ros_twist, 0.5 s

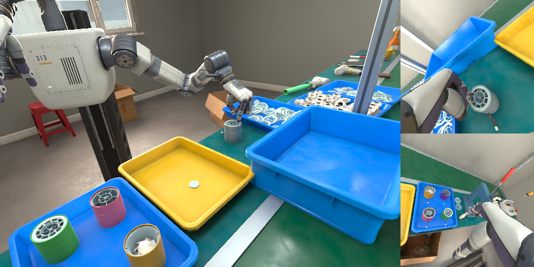R 512 74 312, 0 0 -100, 100 0 0, 96, tips 15 -12 123, 21 106 124, 4 106 125, -13 107 122, -28 104 102. L 305 608 77, 3 3 -100, -81 -59 -4, 0, tips 21 -44 80, 18 -44 123, 7 -43 75, -10 -40 66, -22 -38 60. Base. Camera 983 382 398, -88 10 -46, 15 98 -8

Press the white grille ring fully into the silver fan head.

right_twist: {linear: {x: 0.000, y: 0.000, z: 0.000}, angular: {x: 0.00, y: 0.00, z: 0.00}}
right_gripper: {position: 0.096}
right_thumb: {thumb_x: 0.000, thumb_y: 0.000, thumb_z: 0.000}
right_index: {index_x: 0.000, index_y: 0.000, index_z: 0.000}
right_middle: {middle_x: 0.000, middle_y: 0.000, middle_z: 0.000}
right_ring: {ring_x: 0.000, ring_y: 0.000, ring_z: 0.000}
right_little: {little_x: 0.000, little_y: 0.000, little_z: 0.000}
left_twist: {linear: {x: 0.001, y: 0.000, z: 0.046}, angular: {x: 0.00, y: 0.00, z: 0.00}}
left_gripper: {position: 0.000}
left_thumb: {thumb_x: 0.000, thumb_y: 0.000, thumb_z: 0.000}
left_index: {index_x: 0.000, index_y: -0.003, index_z: 0.001}
left_middle: {middle_x: 0.000, middle_y: 0.000, middle_z: 0.000}
left_ring: {ring_x: 0.000, ring_y: 0.000, ring_z: 0.000}
left_little: {little_x: 0.000, little_y: 0.000, little_z: 0.000}
cmd_vel: {linear: {x: 0.000, y: 0.000}, angular: {z: 0.000}}
